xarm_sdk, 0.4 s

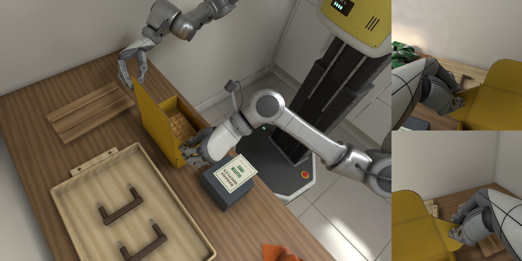R 728 -224 176, 28 62 -73, 92 -40 0, 0, tips 17 41 134, 25 55 135, 6 56 135, -11 56 132. L 700 45 176, 40 -55 -73, -81 -58 0, 0, tips 17 -42 134, 24 -57 135, 7 -57 135, -11 -57 132. Base. Camera 880 317 751, -34 -44 -83, -85 52 7
right.set_servo_cartesian([728.3, -224.1, 175.6, 179.9, -43.1, 66.3])
right.set_gripper_position(0)
right.move_thumb(16.9, 40.8, 134.4)
right.move_index(24.9, 55.4, 135.3)
right.move_middle(5.9, 56.2, 135.3)
right.move_ring(-11.1, 56.3, 132.0)
left.set_servo_cartesian([699.7, 45.0, 176.2, -179.6, -43.1, -54.6])
left.set_gripper_position(0)
left.move_thumb(17.1, -41.8, 134.1)
left.move_index(24.2, -56.7, 134.6)
left.move_middle(6.7, -57.1, 135.1)
left.move_ring(-11.5, -57.0, 132.0)
base.move(0.0, 0.0, 0.0)

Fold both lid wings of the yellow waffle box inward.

right.set_servo_cartesian([717.8, -214.1, 174.0, 180.2, -45.2, 49.5])
right.move_thumb(17.8, 53.1, 129.7)
right.move_index(24.1, 50.6, 133.5)
right.move_middle(5.8, 52.9, 133.6)
right.move_ring(-11.0, 51.8, 130.4)
left.set_servo_cartesian([690.6, 32.3, 175.9, -179.8, -45.3, -37.2])
left.move_thumb(18.0, -53.0, 130.3)
left.move_index(24.2, -53.1, 133.8)
left.move_middle(6.4, -55.1, 134.6)
left.move_ring(-11.2, -52.3, 130.4)
